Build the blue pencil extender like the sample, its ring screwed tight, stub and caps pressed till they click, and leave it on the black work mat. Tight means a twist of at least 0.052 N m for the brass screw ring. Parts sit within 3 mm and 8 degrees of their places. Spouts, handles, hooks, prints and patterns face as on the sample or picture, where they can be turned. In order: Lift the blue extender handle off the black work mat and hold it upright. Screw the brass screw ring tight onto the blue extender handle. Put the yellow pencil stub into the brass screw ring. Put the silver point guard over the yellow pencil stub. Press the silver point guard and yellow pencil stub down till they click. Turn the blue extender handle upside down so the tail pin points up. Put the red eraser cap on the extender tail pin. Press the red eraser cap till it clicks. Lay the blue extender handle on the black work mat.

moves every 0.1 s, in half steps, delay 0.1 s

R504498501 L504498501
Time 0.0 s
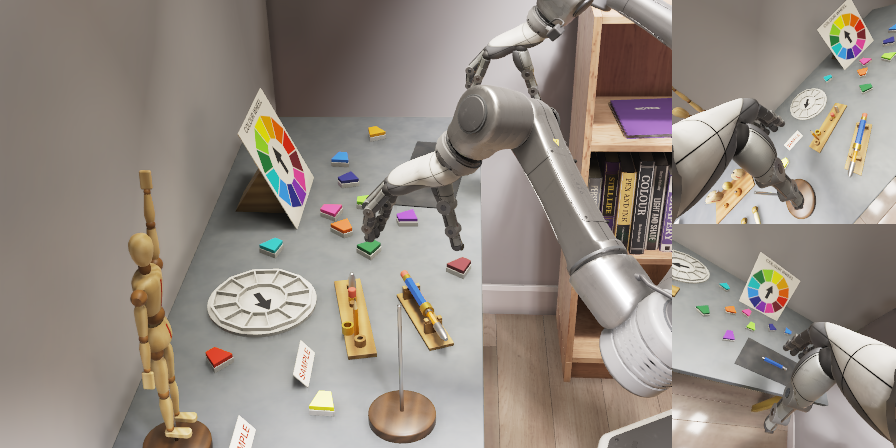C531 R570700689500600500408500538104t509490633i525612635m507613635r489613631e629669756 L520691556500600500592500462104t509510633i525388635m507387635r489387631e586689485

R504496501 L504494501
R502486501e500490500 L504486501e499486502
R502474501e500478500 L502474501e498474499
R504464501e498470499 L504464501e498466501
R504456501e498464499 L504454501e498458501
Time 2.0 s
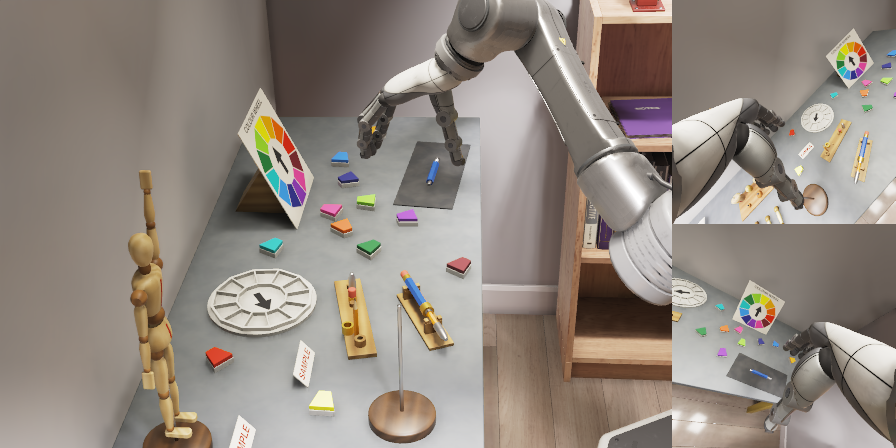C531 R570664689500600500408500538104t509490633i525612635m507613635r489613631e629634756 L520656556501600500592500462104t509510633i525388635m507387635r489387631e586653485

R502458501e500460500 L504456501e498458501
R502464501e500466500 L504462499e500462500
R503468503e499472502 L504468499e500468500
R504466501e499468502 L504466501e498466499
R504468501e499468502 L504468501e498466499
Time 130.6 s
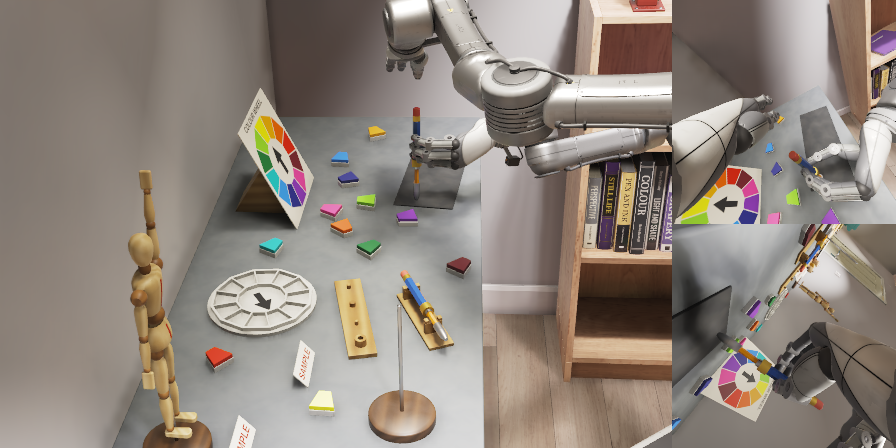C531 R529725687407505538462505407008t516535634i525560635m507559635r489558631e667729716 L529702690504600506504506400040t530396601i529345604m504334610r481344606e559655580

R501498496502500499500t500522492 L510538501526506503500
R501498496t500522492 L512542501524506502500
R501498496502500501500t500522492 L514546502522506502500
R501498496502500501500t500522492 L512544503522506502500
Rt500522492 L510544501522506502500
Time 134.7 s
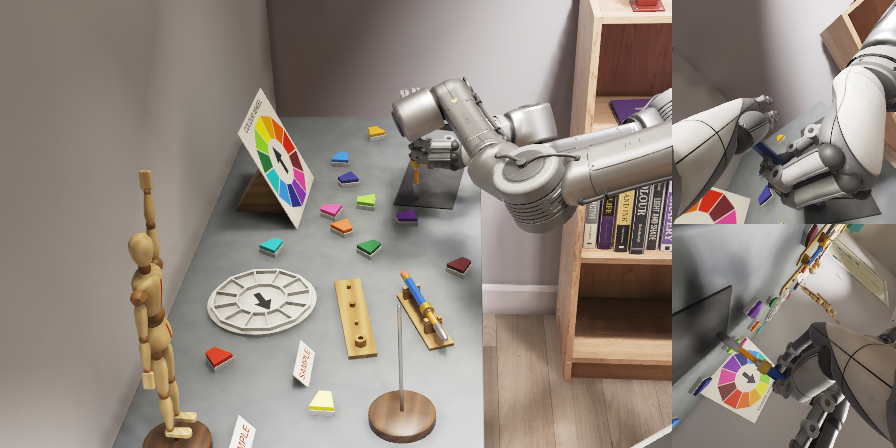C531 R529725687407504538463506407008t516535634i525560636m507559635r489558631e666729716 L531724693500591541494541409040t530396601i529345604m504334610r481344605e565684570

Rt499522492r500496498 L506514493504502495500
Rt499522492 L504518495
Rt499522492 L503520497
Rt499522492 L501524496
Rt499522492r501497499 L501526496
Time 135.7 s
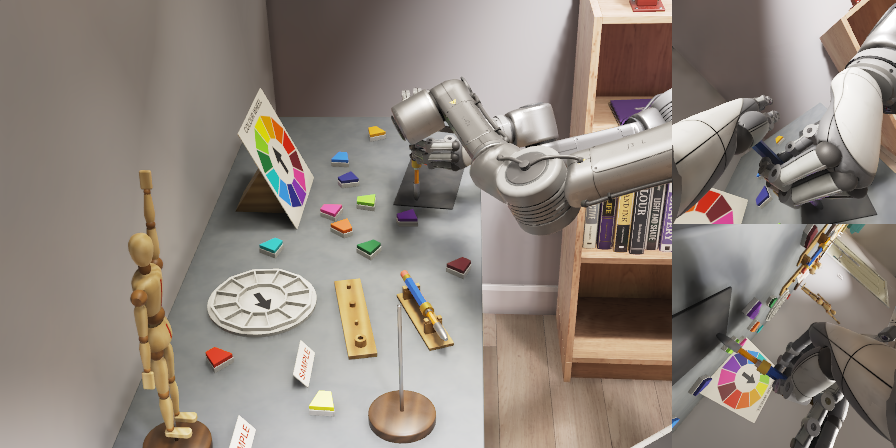C531 R529725687408504538462506408008t516535634i525560636m507559635r490558631e666729716 L532725692501591542494542410040t530396601i529345604m504334610r481344605e565684571

Rt499522492 L501542496
Rt499522492 L501544496
Rt499522492 L503548497
Rt499522492 L503550497
Rt499522492 L503554497
Rt499522492 L501556496
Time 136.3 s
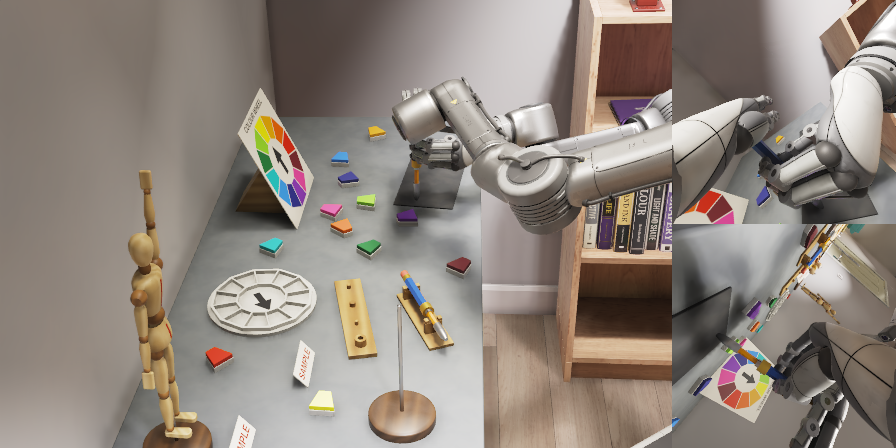C531 R529725687408504538462506408008t516535634i525560636m507559635r490558631e666729716 L532725692500591542494542409040t530396601i529345604m504334610r481344605e565684571

Rt499522492 L501558496500500492500
Rt499522492
Rt499522492
R498504501t499522492 L496504501500500500500
Rt499522492
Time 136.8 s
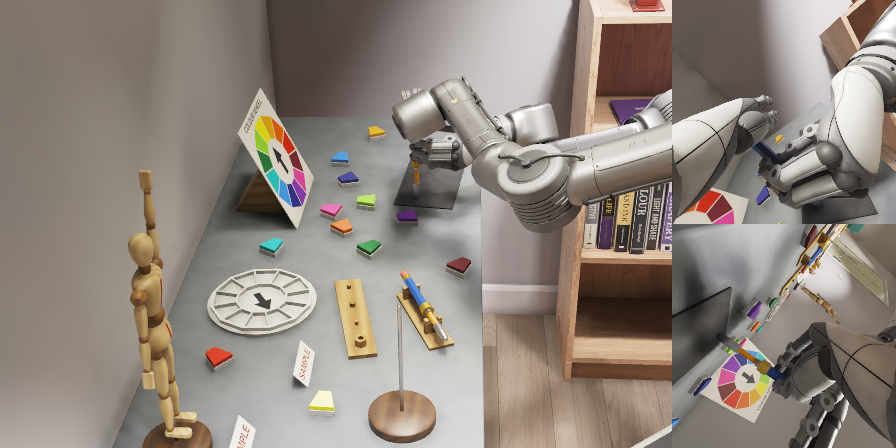C531 R529725687407504538463506407008t516535634i525560636m507559635r490558631e666729715 L532724692499592540493539408040t530396601i529345604m504334610r481344605e565683571

R498502501t499522492
R504502499t499522492
Rt499522492 L507506498
Rt499522492 L507508496503500497500
Rt499522492 L508510494504500493500
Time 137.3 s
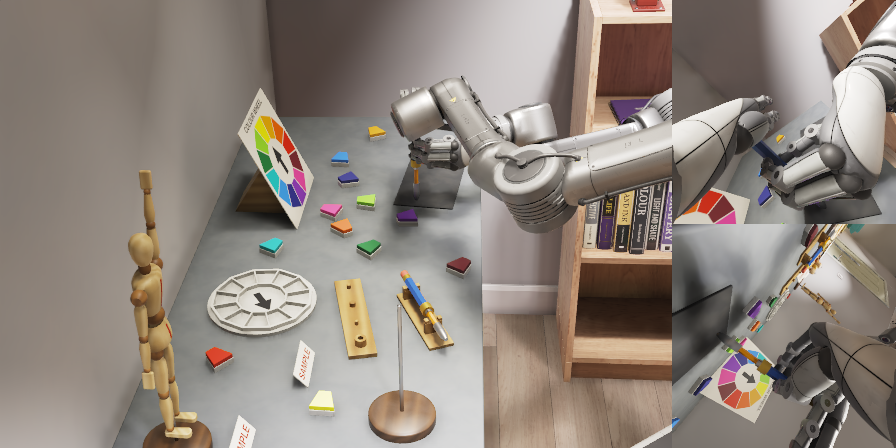C531 R529725687407504538463506407008t516535634i525559636m507559635r490558631e666729716 L532724693500591541494541409040t530396601i529345604m504334610r481344605e565684571

Rt499522492 L508514492502500492500
Rt499522492 L506516493
Rt499522492 L503520497
Rt499522492 L501522496
Rt499522492 L501526496
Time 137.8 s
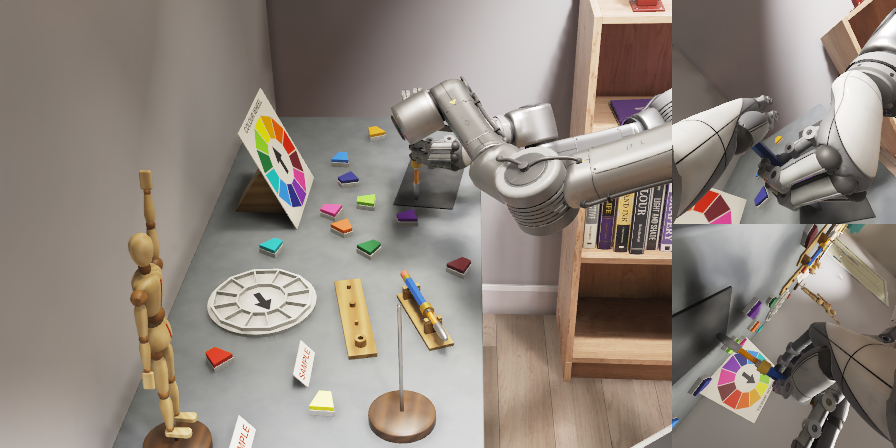C531 R529725687407504538463506407008t516535634i525559636m507559635r490558631e666729716 L532724693502591542495542409040t530396601i529345604m504334610r481344605e565684570

Rt499522492 L501528496
Rt499522492 L501530496
Rt499522492 L503534497
Rt499522492 L502536499
Rt499522492 L503538497
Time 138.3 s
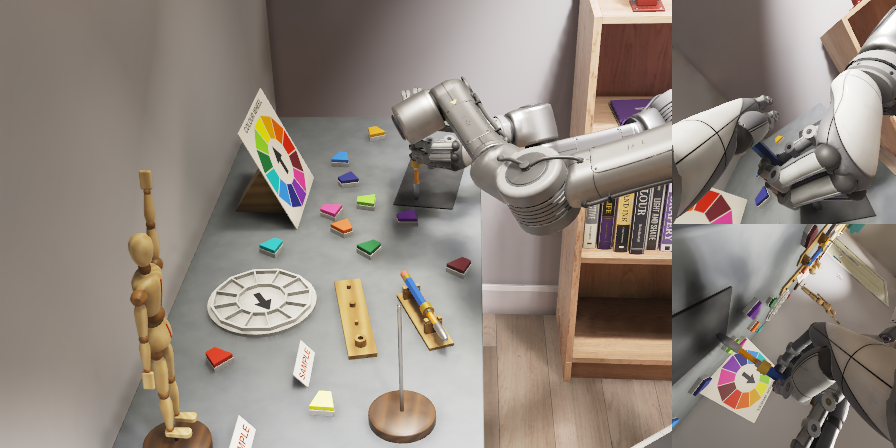C531 R529725687407504538462506408008t516535634i525559636m507559635r490558631e666729716 L532725693501591542494542409040t530396601i529345604m504334610r481344605e566685571

Rt499522492 L501542496
Rt499522492 L501544496
Rt499522492 L503548497
Rt499522492 L503550497
Rt499522492 L503552497
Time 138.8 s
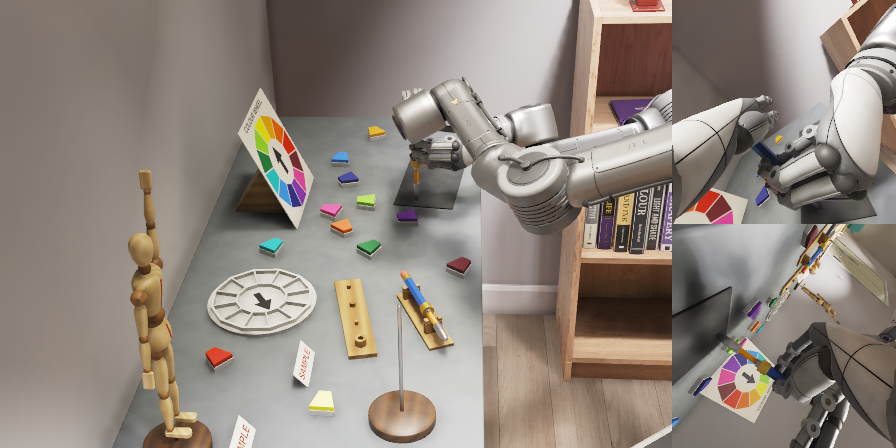C531 R529725687408504538462506408008t516535634i525559636m507559635r490558631e666729715 L532725693501591542494542409040t530396601i529345604m504334610r481344605e566685571

Rt500522492 L501556496
Rt500522492m499496498 L501558496
Rt500522492i497485493 L496504501500500500500
Rt500522492
Rt500522492
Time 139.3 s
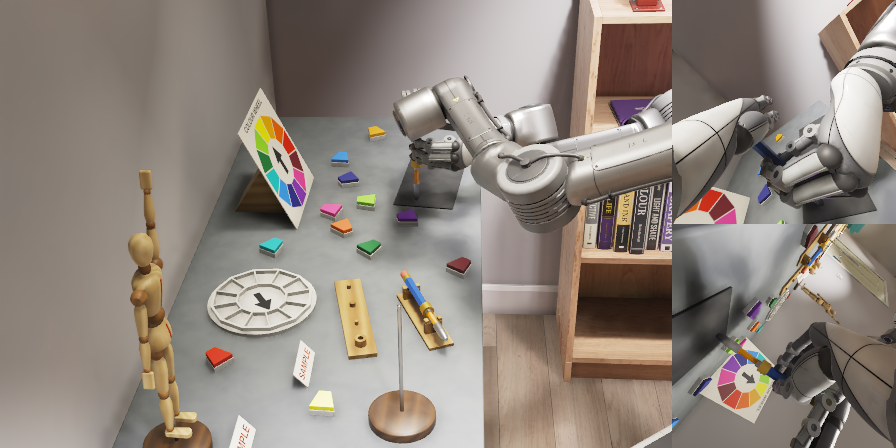C531 R528726687407504538463506408008t516535634i526559635m506559635r490558631e666729716 L531725693499592540493540409040t530396601i529345604m504334610r481344605e565684571

Rt500523492
Rt500523492
Rt500523492 L505506497
Rt500523492 L503508497501500496500
Rt500523492 L504512495502500494500
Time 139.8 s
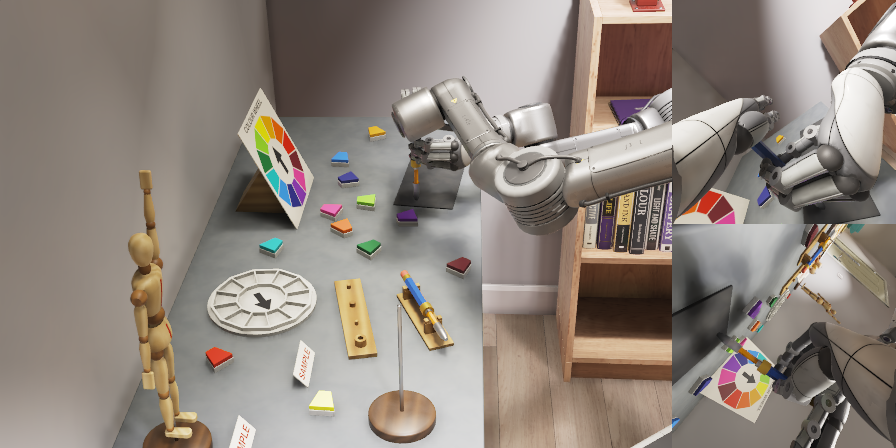C531 R529725687408504538462506408008t516535634i526559635m506559635r490558631e666729716 L532724693500591541494541409040t530396601i529345604m504334610r481344605e565684571

Rt500523492 L504514493502500494500
Rt500523492 L502516492
Rt500523492 L501520496
Rt500522492 L501522498
Rt500522492 L501526496
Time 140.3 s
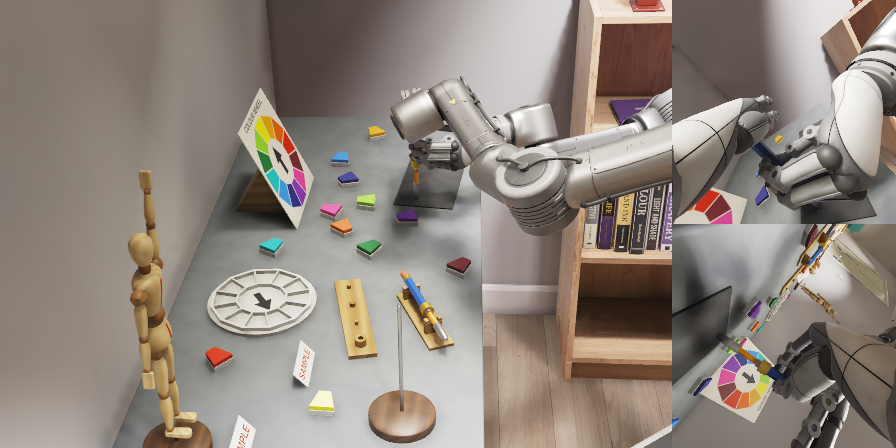C531 R529725687407504538463506408008t516535634i526559635m506559635r490558631e666729716 L532725693502591542495542409040t530396601i529345604m504334610r481344605e566685571

Rt500523492 L501528496
Rt500523492 L501530496
Rt500522492 L501534496
Rt500522492 L501536498
Rt500522492 L501538498
Rt500523492 L503542497
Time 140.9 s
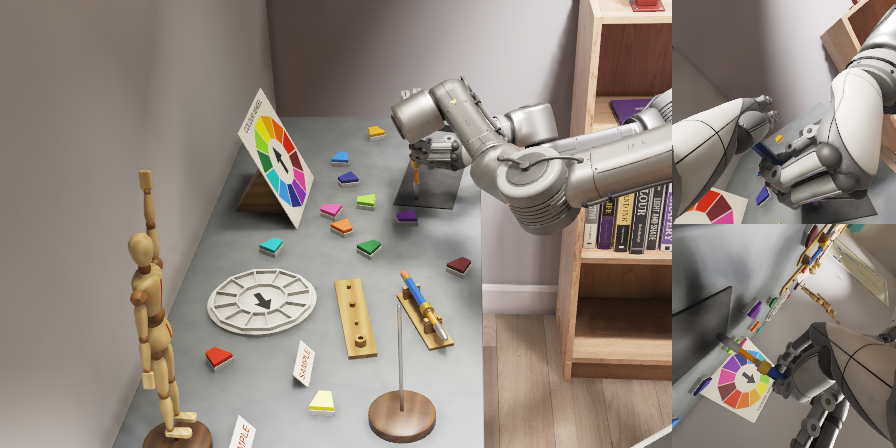C531 R529725687407504538462506408008t516535634i526559635m506559635r490558631e666729716 L532725693501591542494542409040t530396601i529345604m504334610r481344605e566685571

Rt500523492 L503544497502500494500
Rt500523492 L501546496
Rt500523492 L501550496
Rt500523492 L501552496
Rt500523492 L503556497
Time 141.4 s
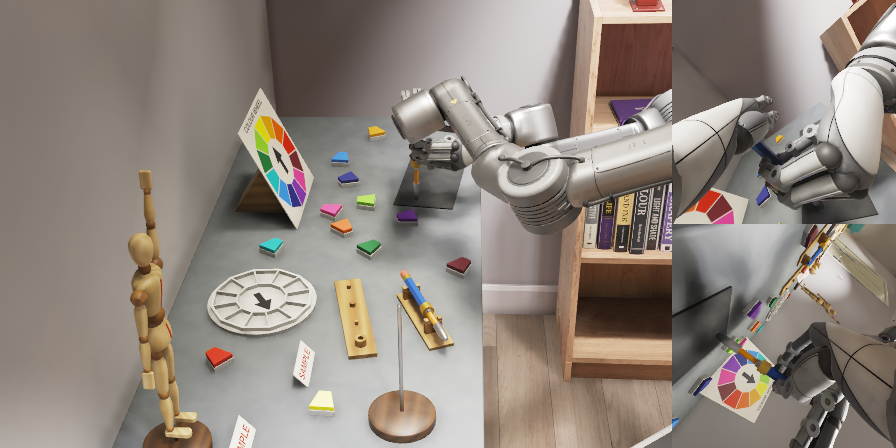C531 R529725687407504538462506408008t516535634i526559635m506559635r490558631e666729715 L532725693500591542494542409040t530396601i529345604m504334610r481344605e566685571

Rt500523492 L503558497
Rt500523492 L498502501500500500500
Rt500523492
R498502501t500523492 L498508506
Rt500523492
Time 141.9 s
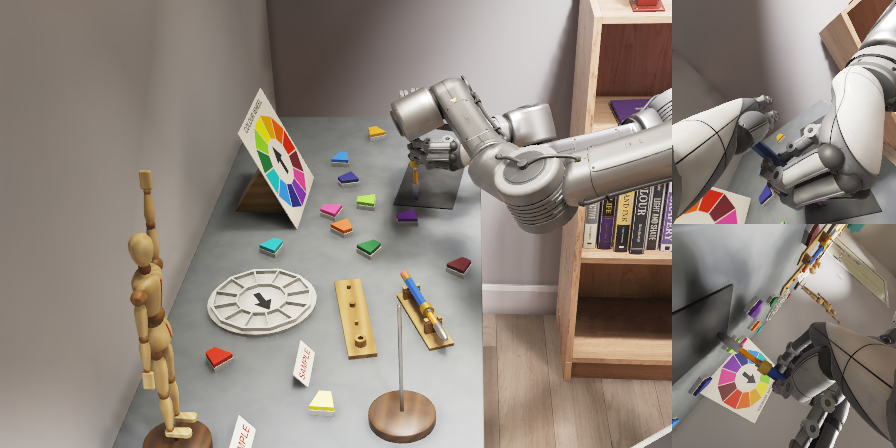C531 R528725687408504538462506408008t516535634i526559635m506559635r490558631e666729716 L531725693499591541494541409040t530396601i529345604m504334610r481344605e565684571

Rt500523492 L507506496
Rt500523492
Rt500523492 L504506495501500496500
Rt500523492 L505504491502500492500
Rt500523492 L505476491
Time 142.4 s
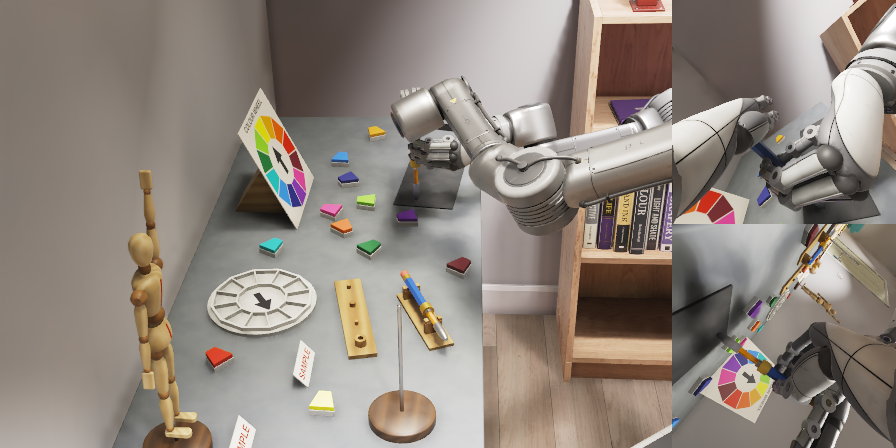C531 R529725687407504538463506407008t516535634i526559635m506559635r490558631e666729716 L532724693502591542494542409040t530396601i529345604m504334610r481344605e566685571

Rt500523492 L502434494
Rt500523492 L484422491
Rt500523492 L462444487
R502482499t500523492 L444476478504502499500
R501454498t500523492 L435496472509506498500
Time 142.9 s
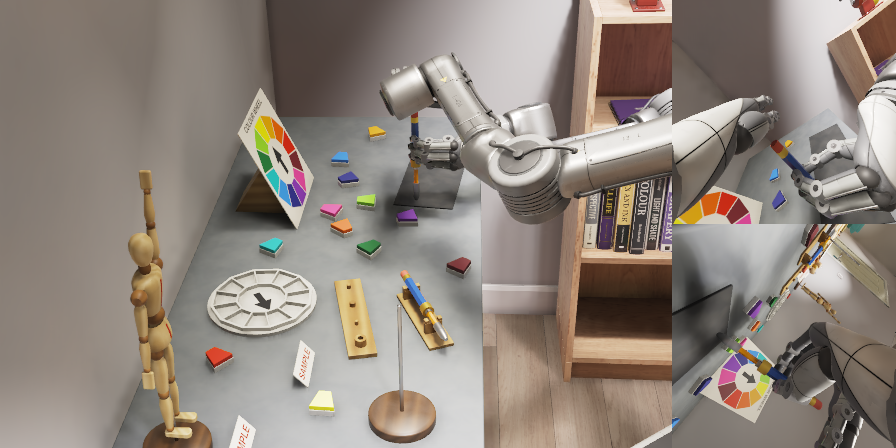C531 R529724687408504538462506408008t516535634i526559635m506559635r490558631e666728717 L524711690503590543494543410040t530396601i529345604m504334610r481344605e562678570

R501422498t500523492r499496498 L447510473511508497500
R501402498t500523492 L468512479511508499500
R503424497t500523492m500497499 L487510486508506500500
R503466497t500523492
Rt500523492
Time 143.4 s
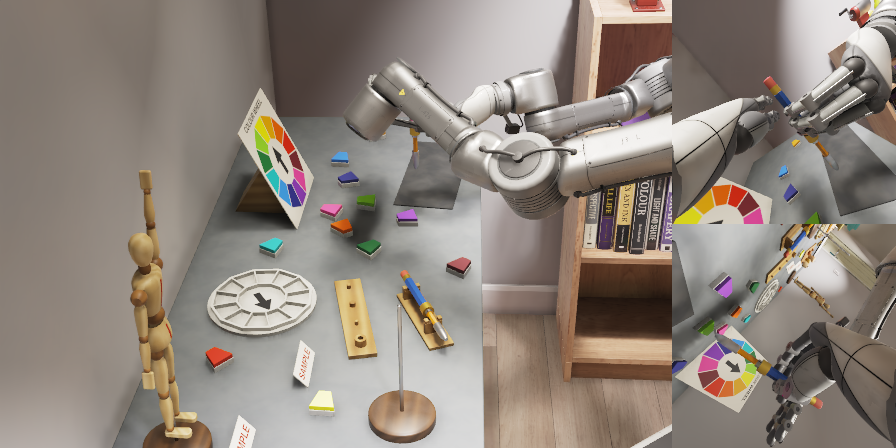C531 R529707687408505538462506408008t516535634i526559635m506559635r488558631e660718729 L516714686507586550490550414040t530396601i529345604m504334610r481344605e564680573

Rt500523492
Rt499523492 L501498496
Rt499523492
Rt499523492
R502496499497506495500t499523492 L497498474
R501496498493514488500t499523492 L489498443
